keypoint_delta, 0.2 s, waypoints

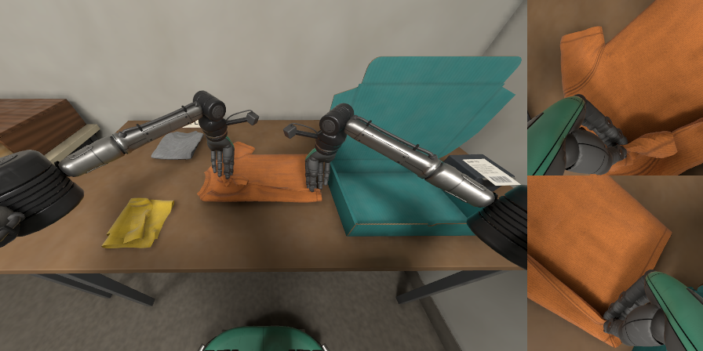R 149 413 358, 0 87 -50, 1 50 87, 0, tips 15 42 125, 21 53 127, 4 51 126, -13 47 122, -28 49 109. L -114 401 401, -1 87 -50, 0 -50 -87, 0, tips 15 -40 125, 22 -52 126, 5 -51 125, -12 -47 122, -27 -49 110. Base. Head 0 35. Camera 453, 0 71 70, 100 0 0

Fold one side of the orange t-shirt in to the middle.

R500502506500496492500501500t504533483i498479491m501491495r500500500l500500500 L501505505500499498500499498t504467483i497520491m500509495r500500500l500500500 B500500500
